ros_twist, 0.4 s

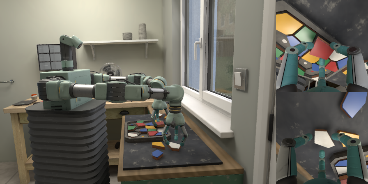R 656 -131 51, 0 0 -100, -82 57 0, 61, tips 0 -38 147, 33 19 147, -33 19 146. L 558 97 70, 0 0 -100, 99 -16 1, 52, tips 0 34 146, 29 -17 146, -30 -18 146. Base. Camera 677 -1081 456, -20 97 -16, 98 20 -4

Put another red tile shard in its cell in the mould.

right_twist: {linear: {x: -0.002, y: 0.000, z: -0.001}, angular: {x: 0.01, y: -0.01, z: 0.00}}
right_gripper: {position: 0.061}
right_thumb: {thumb_x: 0.000, thumb_y: 0.000, thumb_z: 0.000}
right_index: {index_x: 0.000, index_y: 0.000, index_z: 0.000}
right_middle: {middle_x: 0.000, middle_y: 0.000, middle_z: 0.000}
left_twist: {linear: {x: -0.001, y: 0.001, z: -0.002}, angular: {x: 0.00, y: 0.00, z: 0.00}}
left_gripper: {position: 0.037}
left_thumb: {thumb_x: 0.000, thumb_y: 0.000, thumb_z: 0.000}
left_index: {index_x: 0.000, index_y: 0.000, index_z: 0.000}
left_middle: {middle_x: 0.000, middle_y: 0.000, middle_z: 0.000}
cmd_vel: {linear: {x: 0.000, y: 0.000}, angular: {z: 0.000}}
